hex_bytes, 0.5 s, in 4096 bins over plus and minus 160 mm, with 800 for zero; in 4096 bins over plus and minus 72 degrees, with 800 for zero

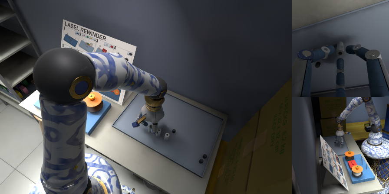R 49 698 383, 0 100 0, -24 0 97, 28, tips 0 -23 146, 19 11 146, -19 11 146. Camera 756, 3 79 61, 100 -4 0

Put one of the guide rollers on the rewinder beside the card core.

801804885800800800CE480081A8007EB7F27FF8157F27FF
